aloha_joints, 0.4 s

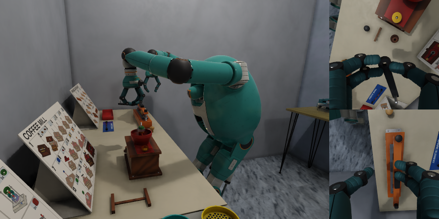R joints 93 101 -56 135 110 -90 59, 343 -293 255, 1 0 -100, 100 1 1, 38, tips 0 -28 145, 12 27 146, -12 27 146. L joints 105 45 -62 87 -85 100 90, 518 72 234, -4 -3 -100, 91 42 -5, 11, tips 0 17 129, 12 -14 131, -12 -9 130. Torso joints 428. Base. Camera 633 1003 442, -28 -93 -24, -96 28 2
[1.832, 0.787, -1.087, 1.519, -1.490, 1.752, 1.575, 0.09, 0.000, 0.017, 0.129, 0.012, -0.014, 0.131, -0.012, -0.009, 0.130, 1.630, 1.760, -0.969, 2.356, 1.914, -1.571, 1.028, 0.30, 0.000, -0.028, 0.145, 0.012, 0.027, 0.146, -0.012, 0.027, 0.146, 0.428, 0.000, 0.000, 0.000]

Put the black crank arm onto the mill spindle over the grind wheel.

[1.833, 0.786, -1.087, 1.518, -1.491, 1.752, 1.576, 0.00, 0.000, 0.008, 0.124, 0.012, -0.003, 0.125, -0.012, -0.007, 0.130, 1.629, 1.762, -0.969, 2.356, 1.914, -1.570, 1.026, 0.30, 0.000, -0.028, 0.145, 0.012, 0.026, 0.146, -0.012, 0.027, 0.146, 0.428, 0.000, 0.065, -0.001]
